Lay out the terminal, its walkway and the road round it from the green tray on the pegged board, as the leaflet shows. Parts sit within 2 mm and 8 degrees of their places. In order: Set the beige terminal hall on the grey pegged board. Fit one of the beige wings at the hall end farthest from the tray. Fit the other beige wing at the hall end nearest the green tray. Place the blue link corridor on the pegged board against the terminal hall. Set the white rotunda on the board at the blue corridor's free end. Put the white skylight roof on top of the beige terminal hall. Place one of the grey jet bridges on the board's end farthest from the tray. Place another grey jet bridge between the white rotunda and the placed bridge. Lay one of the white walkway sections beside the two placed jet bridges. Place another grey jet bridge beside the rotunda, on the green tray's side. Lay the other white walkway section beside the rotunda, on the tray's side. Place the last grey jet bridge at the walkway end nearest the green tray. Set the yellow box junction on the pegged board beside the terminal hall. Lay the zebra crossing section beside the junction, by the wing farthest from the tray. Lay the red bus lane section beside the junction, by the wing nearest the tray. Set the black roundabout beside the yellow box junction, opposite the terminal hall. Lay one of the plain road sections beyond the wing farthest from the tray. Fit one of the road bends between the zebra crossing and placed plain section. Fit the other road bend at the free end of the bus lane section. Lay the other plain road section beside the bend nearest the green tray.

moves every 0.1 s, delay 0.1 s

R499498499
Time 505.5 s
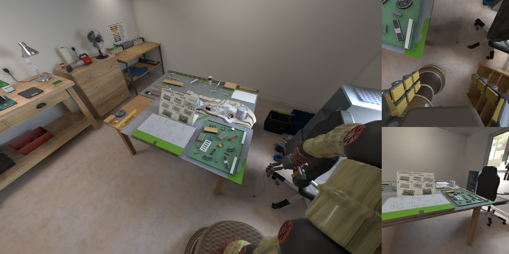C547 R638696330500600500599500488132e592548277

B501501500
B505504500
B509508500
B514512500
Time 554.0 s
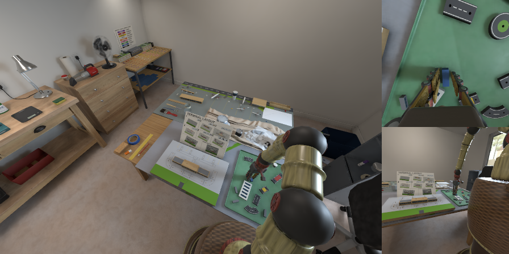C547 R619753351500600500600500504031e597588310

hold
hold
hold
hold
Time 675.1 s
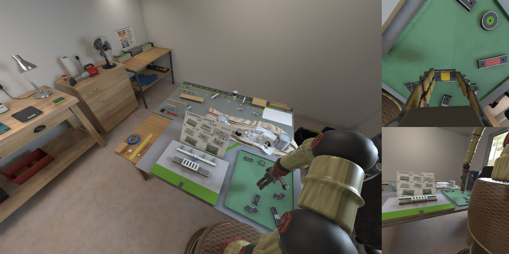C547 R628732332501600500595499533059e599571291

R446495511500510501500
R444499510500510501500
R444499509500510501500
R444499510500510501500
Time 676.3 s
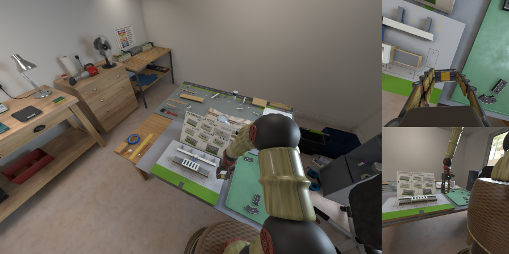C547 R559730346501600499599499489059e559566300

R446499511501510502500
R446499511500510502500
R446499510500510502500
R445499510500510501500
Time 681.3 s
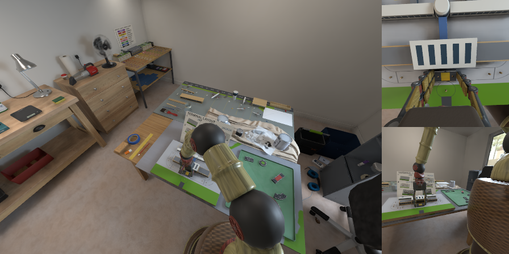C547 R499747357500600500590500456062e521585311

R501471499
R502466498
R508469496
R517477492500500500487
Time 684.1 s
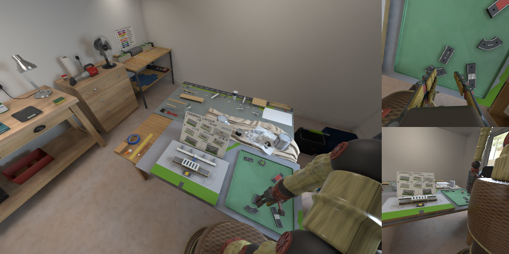C547 R620731300498600500600502492049e595562277

R548507477500496498500
R543516480499496499500
R532526485499497499500
R520531491
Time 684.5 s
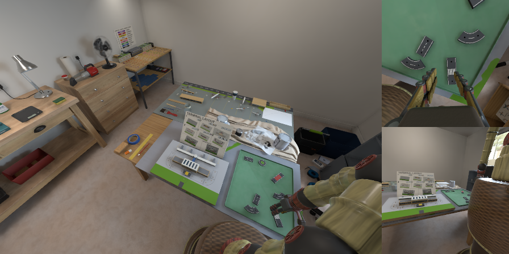C547 R639736291498600501600502498049e608567271

R509526495
R503517498
R500508499
hold
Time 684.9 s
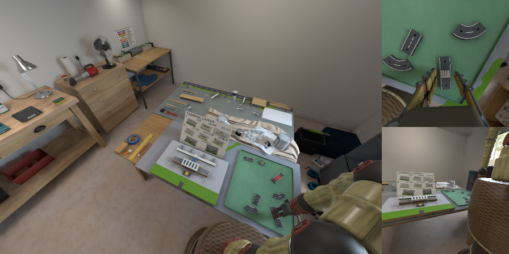C547 R642746289499600500600501499049e616576272

hold
hold
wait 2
R498499500
hold
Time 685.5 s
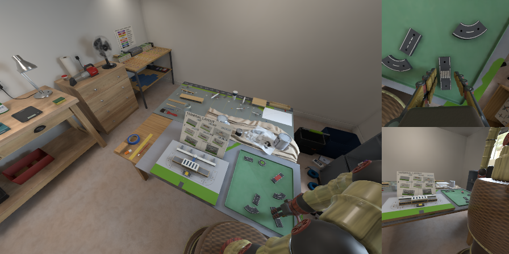C547 R643746289500600500600500499049e617577273

R498499499
hold
hold
R499502497
R500505495
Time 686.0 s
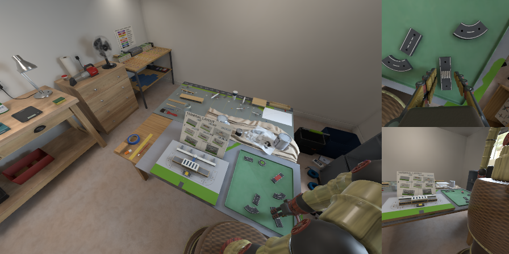C547 R642747289500600500600500499049e617577273

R500507495
R500507498
R499507499500499499500
R499505500
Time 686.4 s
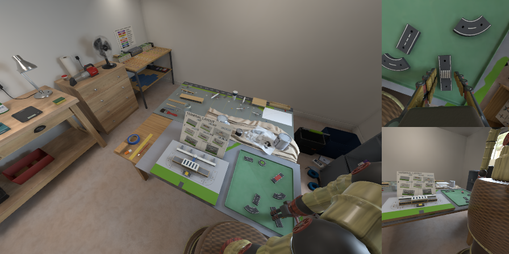C547 R642750288499600500600501499049e619580273

R499502499
hold
hold
R499498500500500500477
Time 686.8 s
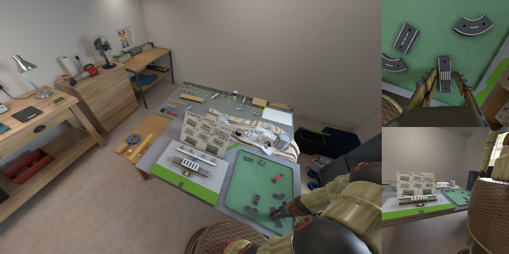C547 R642752288500600500600500500049e620581274

hold
hold
R499499499
hold
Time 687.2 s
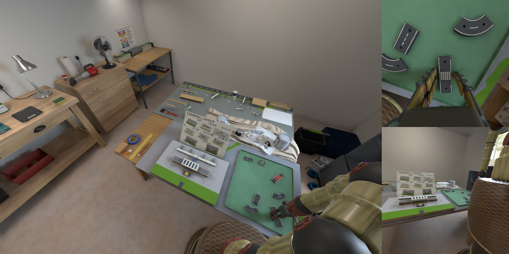C547 R642752288500600500600500500047e619581274

hold
R499498499
hold
hold
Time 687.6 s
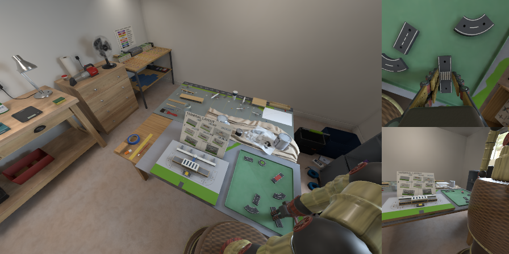C547 R642752288500600500600500500035e620581274

hold
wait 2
R499484500
R497470500
R490458504500498500500
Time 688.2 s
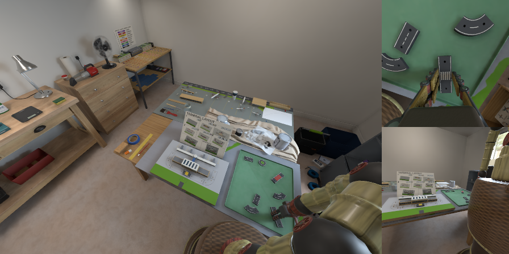C547 R642750288500600500600500500035e618579273

R481455508500496500500
R469462514500493500500
R458475519500491501500
R452488523500490501500
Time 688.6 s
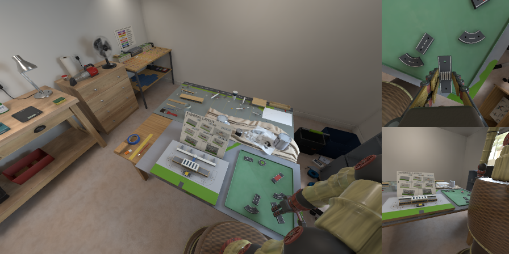C547 R635733292501600500600499505035e606565271

R450496524500489501500
R448499524500489501500
R447499524501490501500
R447499523501489502500
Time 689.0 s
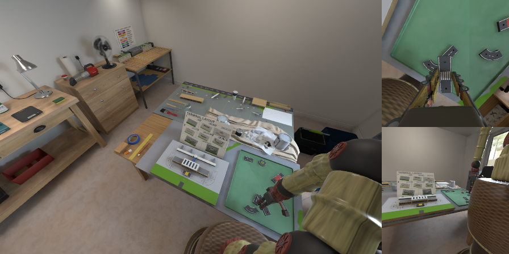C547 R615730302501600499598499520035e593561278

R447499523501489502500
R448499524501489501500
R448499524501489501500
R448499524501489502500
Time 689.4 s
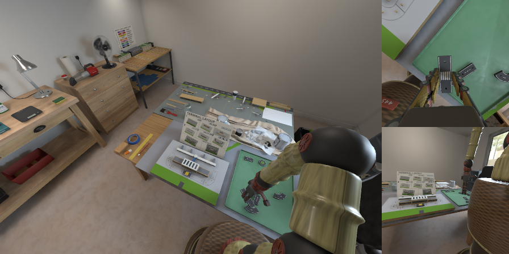C547 R593730312502600499594499535035e579561285

R448499524500490502500
R448499524500490502500
R448499524501489502500
R448499524501489502500
